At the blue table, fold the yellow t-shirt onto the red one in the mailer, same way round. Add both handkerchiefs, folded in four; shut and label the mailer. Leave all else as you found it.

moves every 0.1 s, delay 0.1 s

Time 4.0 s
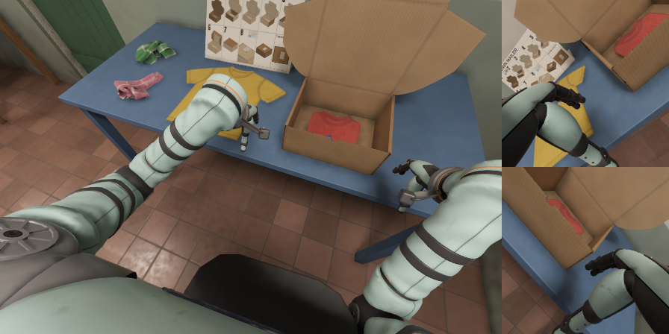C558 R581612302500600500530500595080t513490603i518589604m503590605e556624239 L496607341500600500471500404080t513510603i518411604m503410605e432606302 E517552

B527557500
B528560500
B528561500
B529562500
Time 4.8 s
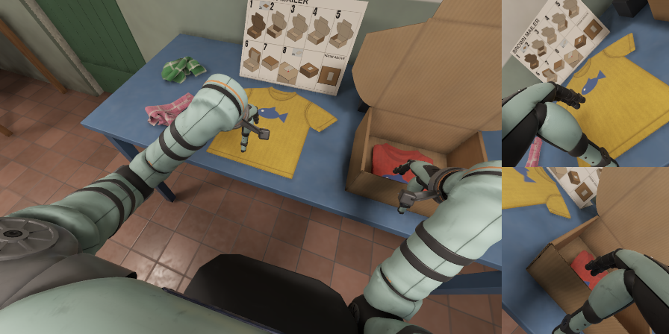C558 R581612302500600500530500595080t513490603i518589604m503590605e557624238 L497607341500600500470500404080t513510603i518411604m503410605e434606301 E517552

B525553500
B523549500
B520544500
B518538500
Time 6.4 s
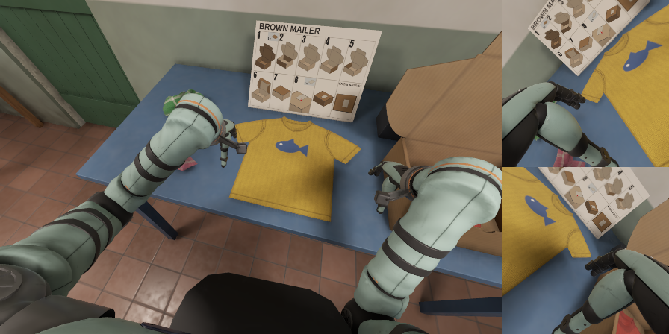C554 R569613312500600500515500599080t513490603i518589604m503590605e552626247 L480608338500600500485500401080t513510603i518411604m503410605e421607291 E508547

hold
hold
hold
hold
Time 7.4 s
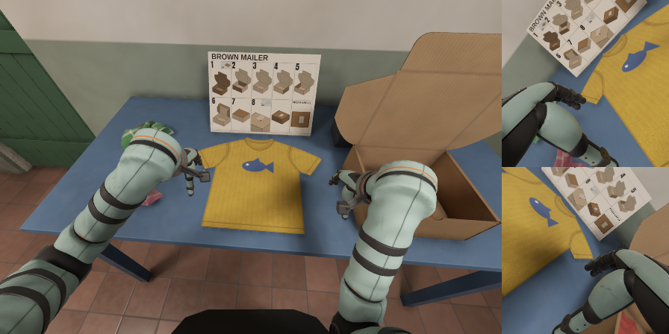C550 R555614320500600500496500600080t513493604i518585605m503587605e550627253 L465610334500600500497500400080t513507604i518415605m503414605e413608278 E500543

R478503487500486500500t500512500i500489500m500488500e516505490 L504504509502513502500t500488500i500511500m500512500
R477503486500485501500t500511500i500489500m500488500e517504491 L505505509502514502500t500489500i500511500m500512500
R477503486500485501500t500511500i500490500m500489500e518503492 L505505509502514501500t500489500i500510500m500511500
R476504486500485501500t500510500i500495500m500497500e521502494 L505504509502514501500t500490500i500505500m500503500
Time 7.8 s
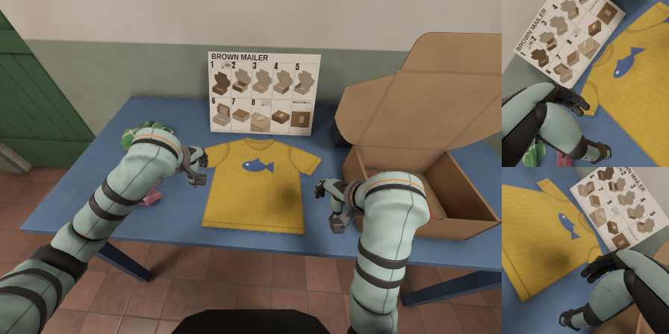C550 R545616315501600500476500597051t513507605i518570606m503571605e557629249 L467612338497600503477502403051t513493605i518429606m504429605e411607278 E500543

R476504487500484501500t500501500i500499500m500499500e522501496 L505505509503514502500t500499500i500501500m500501500
R477504487500484501500t500501500i500498500m500499500e522499499 L505505510503514502500t500499500i500502500m500501500
R477503486500485501500t501513498i500489498m500493499e522498501 L505505510502514502500t501487498i500511498m500507499
R476503486499485501500t500501500i500498500m500498500e520497503 L505505509502514502500t500499500i500502500m500502500
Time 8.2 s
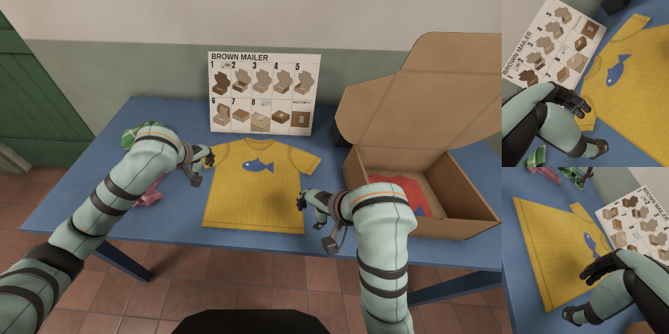C550 R535618309500600500454500589042t513512605i518566606m503568605e566630247 L469615343495600507456504410042t513488605i518434606m504433605e410606278 E500543

R476503487499484500500t500499500m500499500e517496505 L505504509502514501500
R476503486500484500500e511497504 L505505509502514501500
R477503486500484501500e509498505 L504505509502514502500
R477503487500485501500e510497508 L505505509502514502500t500501500
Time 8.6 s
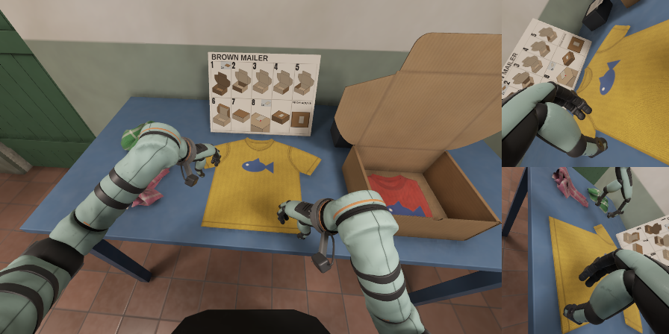C550 R524621303501600500434501575038t513514604i518565606m503565605e573628248 L471618348494599511438505422039t513487605i518435606m504434605e409605280 E500543

R476504487500485501500e505497507 L505504509502514502500
R476504487500484501500e497499505 L505504509502514502500
R476503486500484501500e492500504 L505505509502514502500
R477503486500485501500e491500504 L505505509502514501500
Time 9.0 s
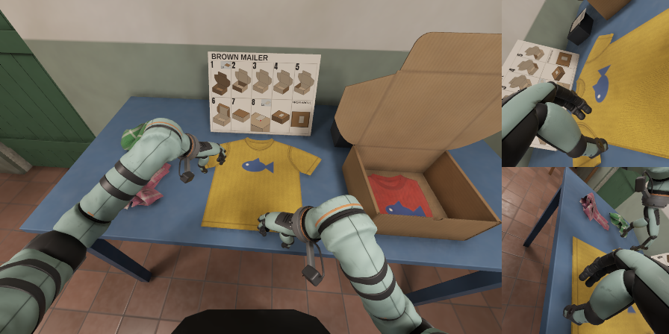C550 R513623298500600500418500557039t513513604i518565606m503565605e575627251 L473621352494599515422505438040t513487605i518435606m504434605e410603282 E500543

R477503487500485500500e492500506 L505505509502514501500
R477503487500485500500e497497511 L505505509503514502500
R477503487500485501500e501494515 L504504510503514502500
R477503486499485501500 L504505510502513502500
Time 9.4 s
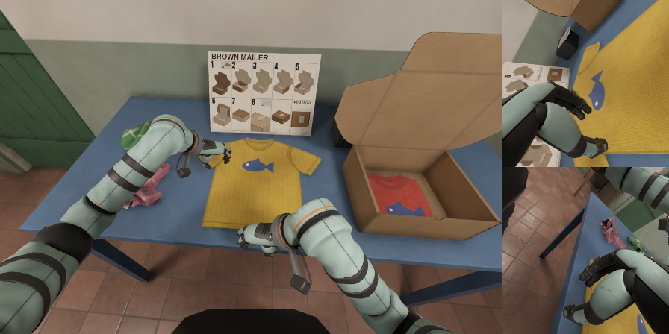C550 R503625292501600501407500537039t513513604i518565606m503565605e572627254 L475624357495598520410504456040t513487605i518435606m503434605e413602285 E500543

R477503486499485500500 L505505509502513502500
R477503487500485500500e493496514 L505504509502514502500
R477503487500485501500e497493519 L504504509502514502500
R479503487500485501500e498491521 L505504508502513502500
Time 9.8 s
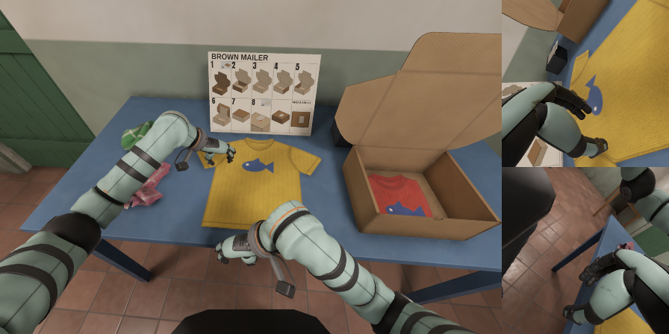C550 R492627286501600500401501514039t513513604i518565606m503565605e569625260 L477626362497597523403502477040t513487605i518435606m503434605e417599289 E500543

R481502489500487501500e497491520 L505503508502512502500
R485501491500490501500e495493513 L503502506502509501500
R490501493500493500500e494497505 L502501503501506501500
R495499496 L501499501501503501500
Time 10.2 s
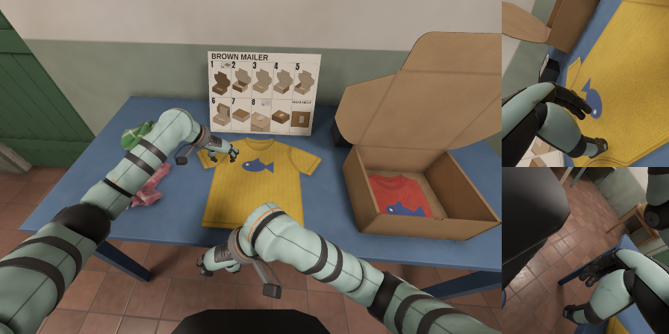C550 R485629282500600500400500496039t513513604i518565606m503565605e568622268 L479629365499597526400501493040t513487605i518435606m503434605e421597292 E500543

hold
R500499499500500501500
hold
hold
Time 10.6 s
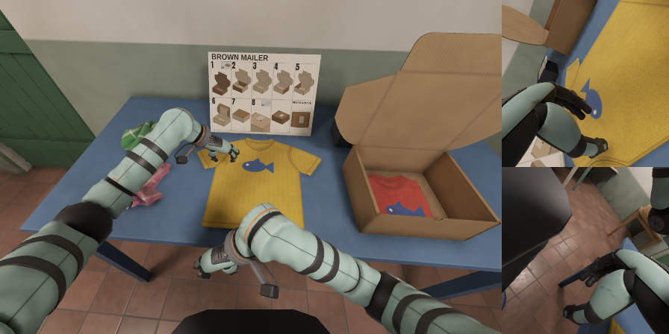C550 R484629282500600500400500495039t513513604i518565606m503565605e567622268 L479629366499596526400500494040t513487605i518435606m503434605e422596293 E500543

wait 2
R501498499 L500498498
R501497499 L500497498
hold
L500498499
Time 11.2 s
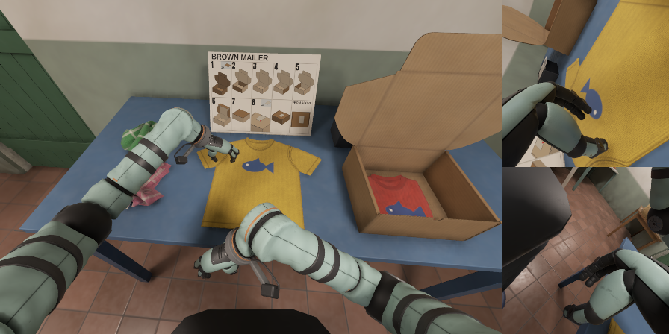C550 R484628282500600500400500495039t513513604i518565606m503565605e567622268 L479628366499596526400500494040t513487605i518435606m503434605e422596293 E500543

R500499499
hold
B504502497
B515507489
B530512478
B542515469
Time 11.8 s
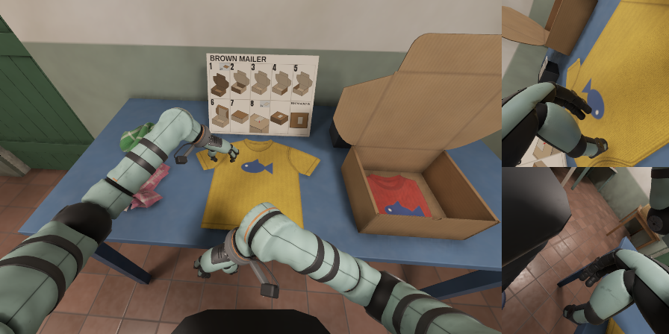C549 R483628283500600501400500495039t513513604i518565606m503565605e566622271 L479628367498596527400500494040t513487605i518435606m503434605e421597295 E500543

B547517465
B545517466
B538514472
B525509481
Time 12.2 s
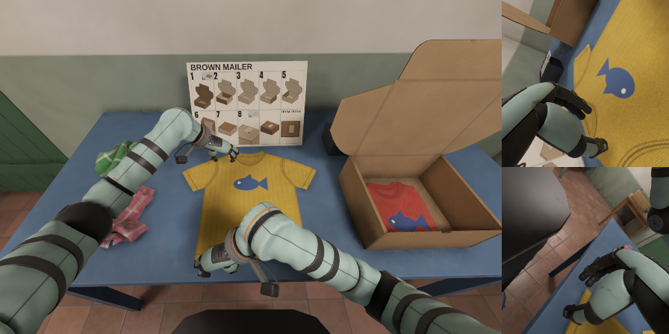C550 R484629281500600499400500495039t513513604i518565606m503565605e567621266 L479629366499597526400500494040t513487605i518435606m503434605e423596291 E500543

hold
hold
hold
hold
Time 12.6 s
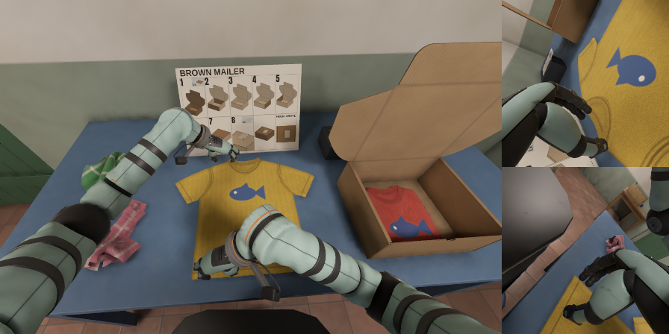C550 R484628280500600500400500495039t513513604i518565606m503565605e567622267 L479628365499596526400500494040t513487605i518435606m503434605e421597291 E500543

hold
hold
hold
hold
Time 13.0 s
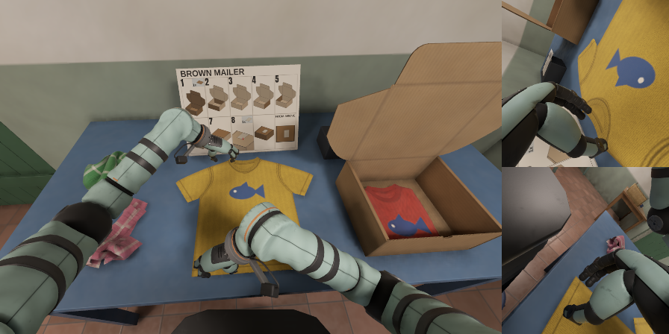C550 R484629282500600500400500495039t513513604i518565606m503565605e567622268 L479629366499597526400500494040t513487605i518435606m503434605e422596293 E500543

hold
hold
E502502
E510515
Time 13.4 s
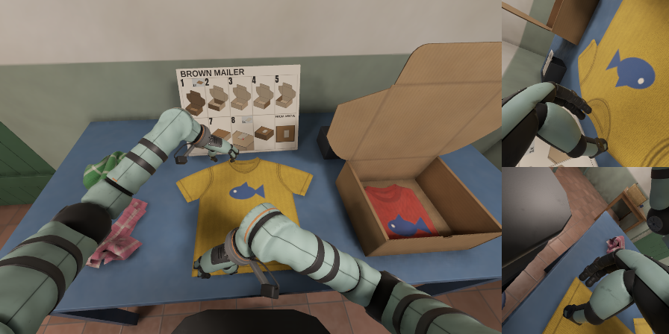C550 R484629282500600500400500495039t513513604i518565606m503565605e567622268 L479628366499596526400500494040t513487605i518435606m503434605e422597293 E500543

E521531
E525537
E518527
hold
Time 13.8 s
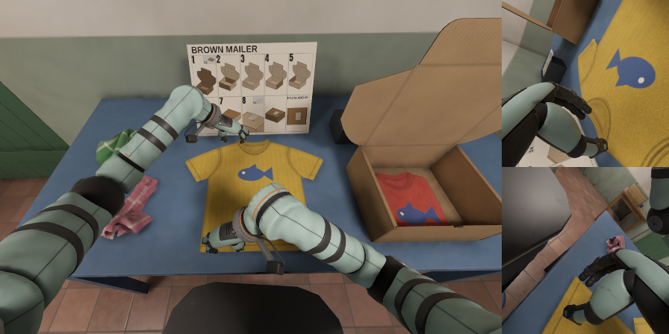C555 R487627284500600500400500501039t513513604i518565606m503565605e569620264 L488627368500596526400500501040t513487605i518435606m503434605e426595299 E504549

hold
hold
hold
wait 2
R500502502e502498503 L500501501
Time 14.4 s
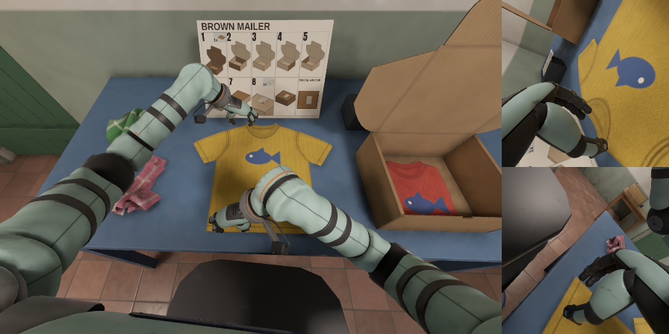C558 R489626285500600500400500505039t513513604i518565606m503565605e570619263 L492626369501596526400500504040t513487605i518435606m503434605e428594302 E506552

R500506505e505497505 L499505504
R499509508e506495506 L499509507
R499511510e504497504 L499512508
R499512509e501500499 L499513508
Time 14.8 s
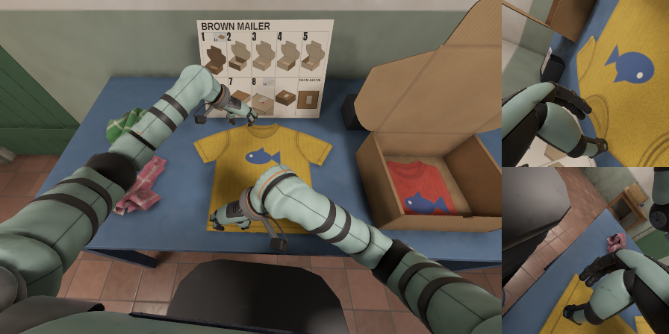C558 R488629287500600500400500505039t513513604i518565606m503565605e572618265 L492629371501597526400500504040t513487605i518435606m503434605e430594302 E506552

R499513507500499500500e499503496 L498513506
R499513506 L499512504
R500512504 L499512503
R500509501 L499509502
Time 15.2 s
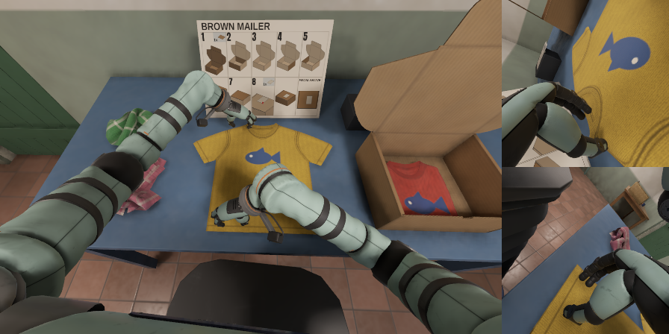C558 R488635291500600500400500504039t513513604i518565606m503565605e572619263 L491635374501597526400500504040t513487605i518435606m503434605e433594303 E506552

R500507499 L500506500
L501502498
hold
hold
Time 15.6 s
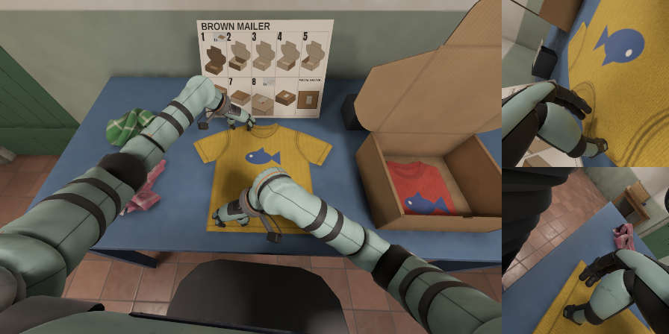C558 R488639291500600500400500504039t513513604i518565606m503565605e572619262 L491639375501596526400500504040t513487605i518435606m503434605e435595302 E506552

hold
hold
hold
L501498499
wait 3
L500499499
R501500499 L500500499
L500500499
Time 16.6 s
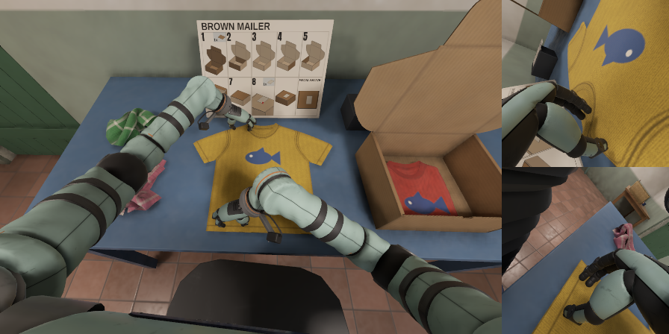C558 R488639291500600500400500504039t513513604i518565606m503565605e572619262 L491639375501596526400500504040t513487605i518435606m503434605e435595303 E506552

L500501499
R500499499 L500501500
R500500499 L500500500
L501500499
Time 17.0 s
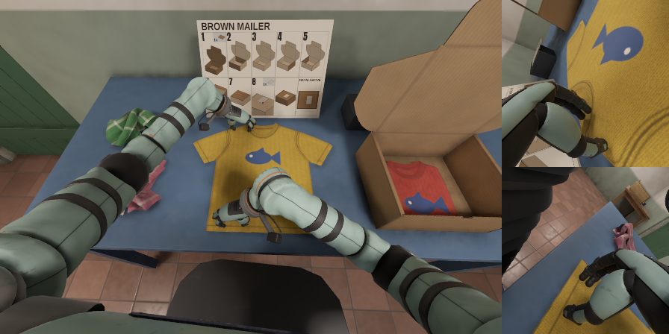C558 R488639291500600500400500504039t513513604i518565606m503565605e572620262 L491640375501596526400500504040t513487605i518435606m504434605e435595303 E506552

L501501499
R500499499 L500501499
R500500499 L500500500
hold
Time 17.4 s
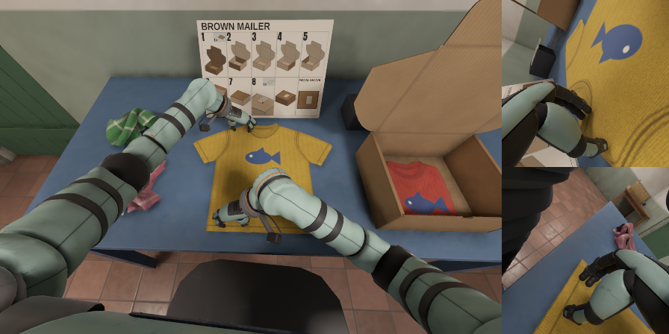C558 R488640291500600500400500504039t513513604i518565606m503565605e572620261 L491641376501596526400500504040t513487605i518435606m503434605e436595303 E506552

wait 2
L500499499
R500500499 L500501499
L500501499
L500501499
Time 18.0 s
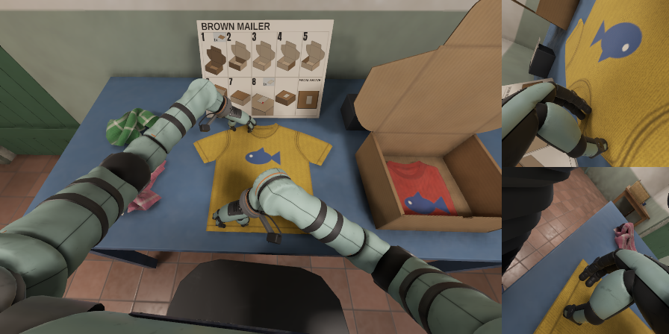C558 R488640291500600500400500504039t513513604i518565606m503565605e572620261 L491642376501596526400500504040t513487605i518435606m503434605e437595303 E506552

R501500499 L500501500
L500502500i500499500
R500500500
Li500499500
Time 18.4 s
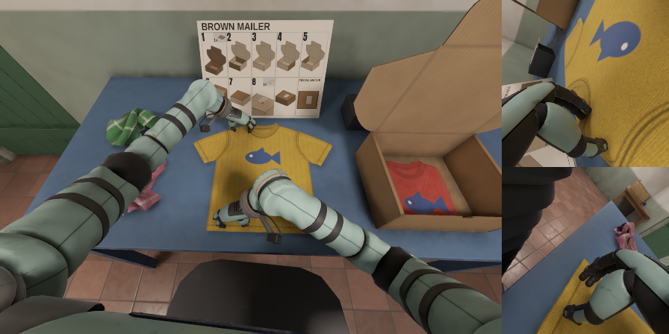C558 R488641292500600500400500504039t513513604i518565606m503565605e572620261 L492642376502596526400501504040t513487605i518435605m503434605e437595303 E506552

R500500500
hold
R500500500
R500500500 L500502500i500498500
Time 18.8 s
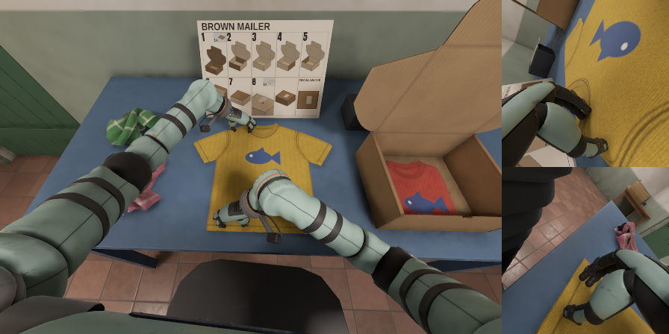C558 R488641292500600500400500504039t513513604i518565606m503565605e572620261 L492642376502596526400501504040t513487605i518435605m503434605e437595303 E506552

R500500499
R501500499
hold
R500499500 Li501498501
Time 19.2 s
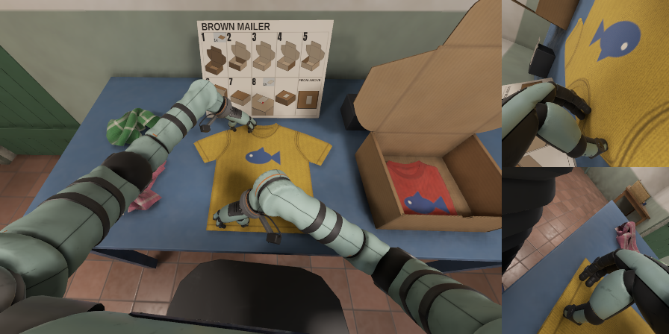C558 R488642292500600500400500504039t513513604i518565606m503565605e572620261 L492643377502596526400501505040t513487605i517435605m503434605e437594304 E506552

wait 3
R501500500
R501502500 Li500497501
R500502499 Li500497500
R500501499
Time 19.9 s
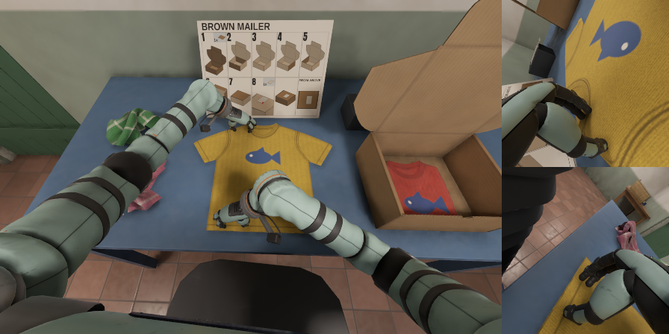C558 R488642292500600500400500504039t513513604i518565606m503565605e572620261 L492642377502596526400501504040t513487605i518435605m503434605e437594304 E506552

Ri500501500 L500502499
Rm500501500 Li500496500
R500501500
Li501496501
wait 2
Rt500505500i500495500m500496501 Lt500495500i500504500m500505500
Li500505500
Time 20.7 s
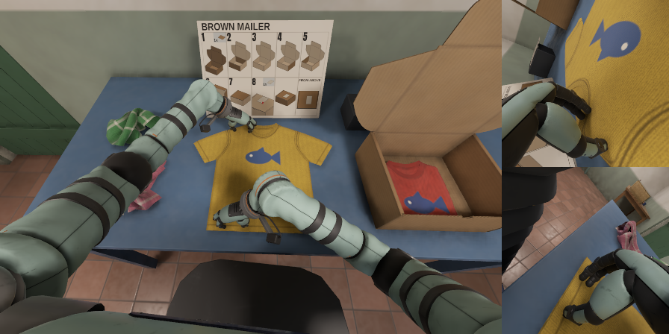C558 R488643292500600500400500504039t513513604i518565605m503565605e572620261 L492642377502596526400501504040t513487605i518434605m503434605e437594304 E506552

Rt500505500i500495500m500495500 Lt500495500i500505500m500505500
Rt500505500i500494500m500495500 Lt500495500i500505500m500505500
Ri500494500m500495500 Li500506500m500505500
Rt500505500i500494500m500495500 Lt500495500m500505500
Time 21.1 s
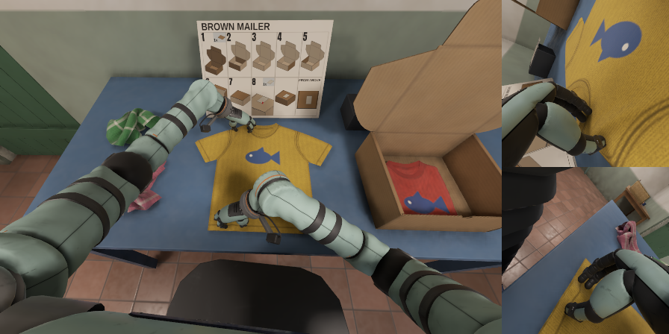C558 R488642292500600500400500504030t513517605i518560606m503560605e572620261 L492642377502596526400501504031t513482605i517437606m504440605e437594303 E506552

Rt500505500i500494500m500495500 Lt500495500i501506500m500505500
R501500499t500505500i500494500m500495500 Lt500495500i501506500m500505500
Rt500505500i500494500m500495500 Lt500495500i501507500m500505500
R500501500t500505500i500494500m500495500 Lt500495500i500507500m500505500
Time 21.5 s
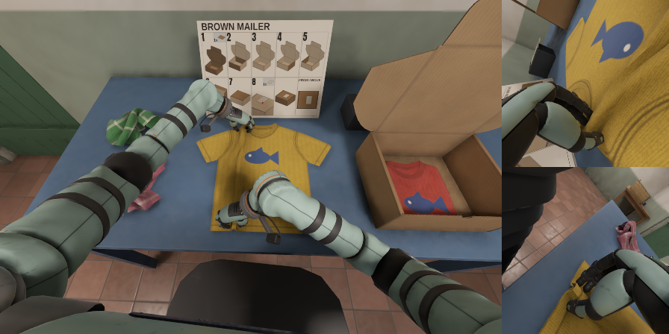C558 R488642292500600500400500504019t512521605i518553606m503554605e572620261 L492642377502596526400501504021t513477605i518441606m504446605e437594303 E506552

R500501500t500506500i500493500m500495500 Lt500495500i500507500m500505500
Rt500506500i500493500m500495500 Lt500495500i500508500m500505500
Rt500506500i500493499m500495500 Lt500494500i500508499m500505500
Rt500507500i500492498m500495500 Lt500494500i500509499m500506500
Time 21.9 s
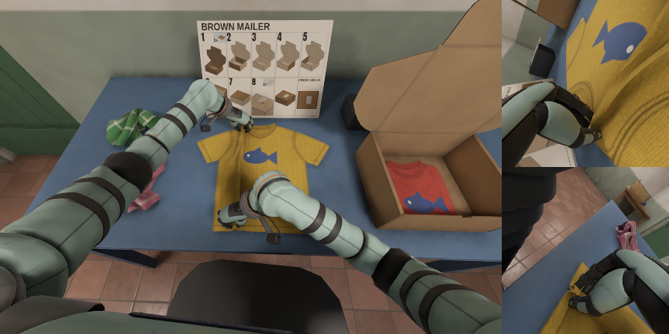C558 R488642292500600500400500504008t512526605i518547606m503549605e572620261 L492642377502596526400501504009t513472605i518448606m504452606e437594304 E506552

Rt500507499i500493498m500495500 Lt500494500i500508499m500506500
Rt500506499m500494500 L498502499t500493499m500506499
Rt500503499m500494500 Lt500492499i500501499m500506499
Rt500505499i499498499m500495499 Lt501488496i500508497m500505497
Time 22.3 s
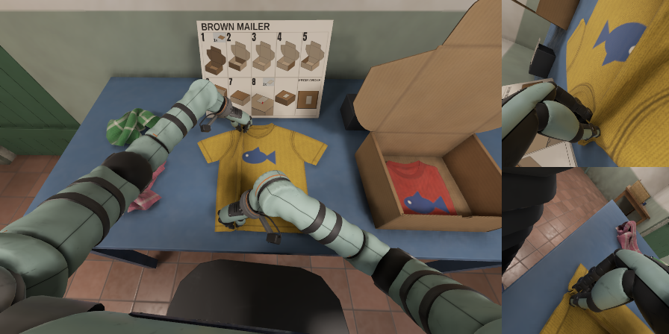C558 R488642292500600500400500504001t512529606i518542605m503544606e572620261 L492642377502596526400501504001t513469606i518454606m503457607e437594304 E506552

Rt502520493i498489495m501495496 Lt502474489i499518493m501510495
Rt504534485i497480490m501491494 Lt505462478i498527487m502514491
Rt506543475i496475484m501488491 Lt506459475i498529484m502516490
R500500500
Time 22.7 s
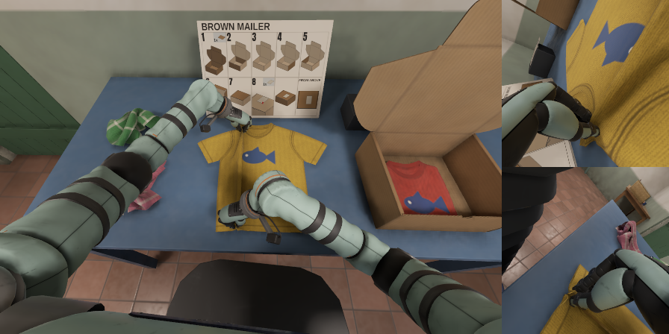C558 R488642292500600500400500504000t512529606i517540605m504541605e572620261 L492642377502596526400500504000t512468606i516455606m504457607e437595304 E506552

Rm500488492 Li498528484m502515491
R500501499t507540476
Ri496476485
R500500499
hold
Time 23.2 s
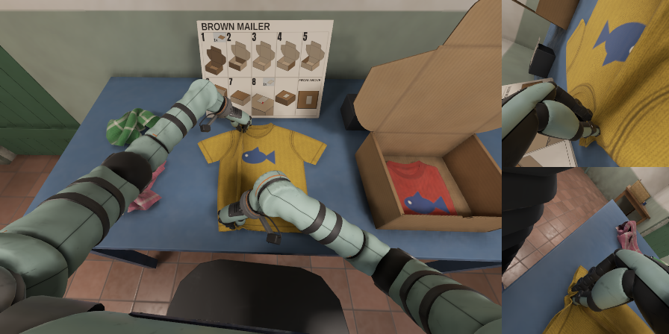C558 R488643292500600500400500504000t511531605i518540605m504542605e572620261 L492642377502596526400500504000t513468606i518455606m503459606e437594303 E506552

hold
R500501499
hold
hold
hold
R500500499
hold
hold
hold
R500501500
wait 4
R501496499 L499497499499500501500
R502490499 L500492499
